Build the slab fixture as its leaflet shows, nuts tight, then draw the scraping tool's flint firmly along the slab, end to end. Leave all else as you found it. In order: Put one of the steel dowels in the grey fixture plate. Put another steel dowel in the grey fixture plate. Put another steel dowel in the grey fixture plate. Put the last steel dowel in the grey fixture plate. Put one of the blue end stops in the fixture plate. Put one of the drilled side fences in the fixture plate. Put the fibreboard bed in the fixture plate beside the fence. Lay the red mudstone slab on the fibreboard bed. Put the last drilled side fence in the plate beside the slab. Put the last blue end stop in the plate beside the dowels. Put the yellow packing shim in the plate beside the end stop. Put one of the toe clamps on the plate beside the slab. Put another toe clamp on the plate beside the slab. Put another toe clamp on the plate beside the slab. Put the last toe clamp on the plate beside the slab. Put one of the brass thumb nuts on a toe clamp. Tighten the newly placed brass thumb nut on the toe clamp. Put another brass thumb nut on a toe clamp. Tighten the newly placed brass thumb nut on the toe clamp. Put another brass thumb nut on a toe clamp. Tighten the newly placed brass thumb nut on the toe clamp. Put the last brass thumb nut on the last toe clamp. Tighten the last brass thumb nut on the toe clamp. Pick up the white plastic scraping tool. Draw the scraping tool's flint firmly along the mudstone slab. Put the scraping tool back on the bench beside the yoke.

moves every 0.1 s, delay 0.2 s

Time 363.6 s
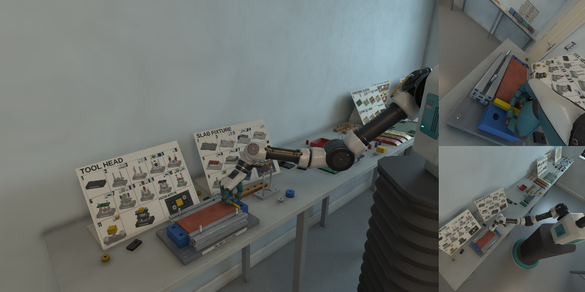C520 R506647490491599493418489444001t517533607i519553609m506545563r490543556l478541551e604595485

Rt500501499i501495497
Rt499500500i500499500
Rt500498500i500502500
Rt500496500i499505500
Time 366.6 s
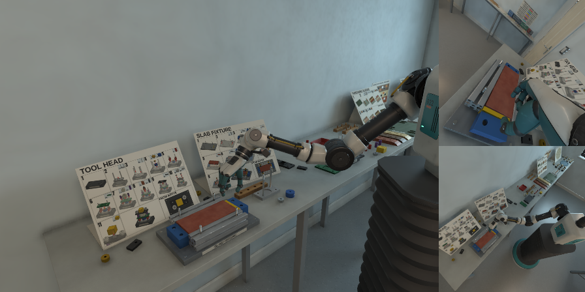C520 R506632490491599494418489444062t519503625i519595626m505566617r490540566l479539560e604595486

hold
hold
R511496511501500499500t499512501i501490500m500489500
R522494525t499511501i500490500
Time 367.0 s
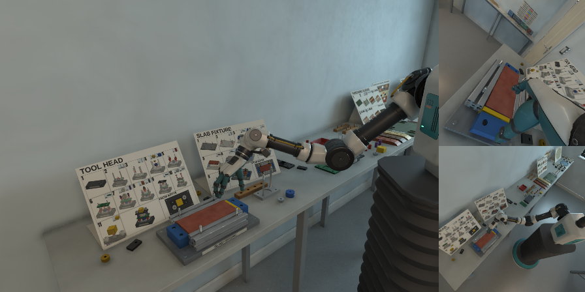C520 R506632490491599494418489444096t516489623i523603625m506604626r490540566l479539560e604595486

R530493537501500499500t500514501m500488500
R532493540t500511500i500491499m500488500
R534492541501500499500t500512500i500489500m500488500
R534492540501500498500t500511500i500489500m500488500
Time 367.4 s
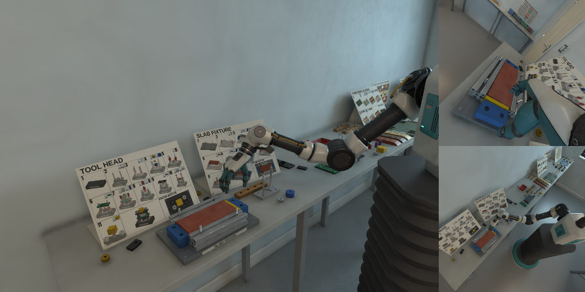C520 R512631499492600495418490444078t515500625i524592626m506594625r490540566l479539560e608598492

R533492540t500511500i500488500m500488500
R533492540t500510500i500495500m500495500
R532493539500500499500t500502500i500495500m500495500
R529493534501500498500t500502500i500497500
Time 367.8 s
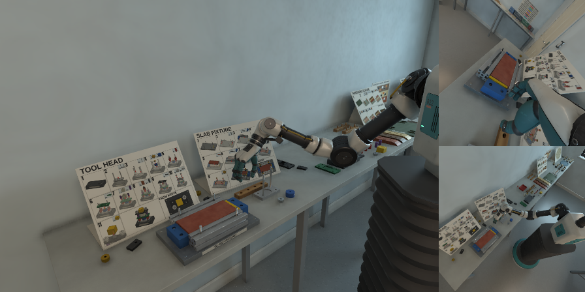C520 R524628516493600496418492444050t515514625i524579626m506579626r490540566l479539560e618600507

R519495521t500502499
Rt501512498i500494499m500494498r500500498l500500498
R501498499t500504499i500498499m500497499r500500499l501500500
Rt500499500i500501500m501500500r500500501
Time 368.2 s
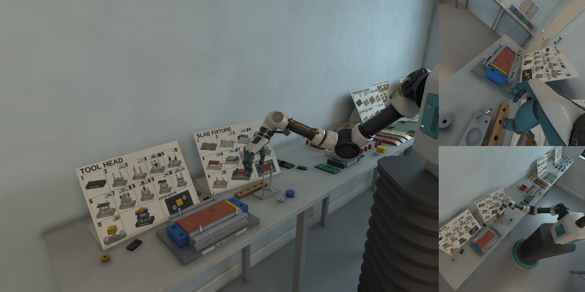C520 R534626530495600497418494444040t515519625i524574625m506574625r490540566l479539560e627598520

Rt499495501r500500501l500500501
Rm500502501 B502500502
B508500506
R500499499 B516500513
